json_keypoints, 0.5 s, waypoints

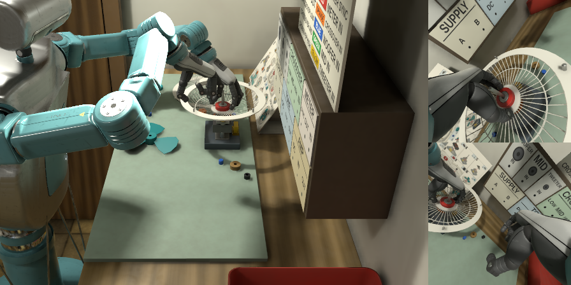R 549 5 1057, 0 0 -100, 100 8 0, 40, tips 15 9 115, 15 84 117, 6 44 74. L 611 212 937, -1 0 -100, -92 38 1, 51, tips 15 -14 124, 24 -81 125, 6 -80 125. Base. Camera 572 -1144 1671, 1 84 -54, 100 -1 1
{"right": {"points": [548.7, 5.9, 1176.8, 518.7, 3.0, 1056.8, 578.4, 7.7, 1056.7], "thumb": [15.3, 9.2, 115.2], "index": [14.8, 84.5, 116.7], "middle": [6.0, 43.6, 74.4]}, "left": {"points": [612.8, 211.5, 1057.0, 578.2, 225.6, 937.6, 644.2, 198.3, 936.6], "thumb": [15.3, -14.1, 124.2], "index": [23.8, -81.0, 124.9], "middle": [6.4, -80.1, 125.1]}, "base": [0.0, 0.0, 0.000]}

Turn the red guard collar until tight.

{"right": {"points": [548.6, 6.0, 1176.9, 519.0, 3.1, 1056.9, 578.1, 7.7, 1056.8], "thumb": [15.1, 9.3, 115.2], "middle": [6.0, 43.6, 74.3]}, "left": {"points": [614.0, 211.5, 1058.0, 584.3, 188.8, 938.7, 639.7, 231.8, 937.3], "thumb": [15.4, -14.0, 124.2], "index": [23.8, -79.2, 124.9], "middle": [6.2, -79.3, 125.0]}, "base": [0.0, -0.1, 0.000]}
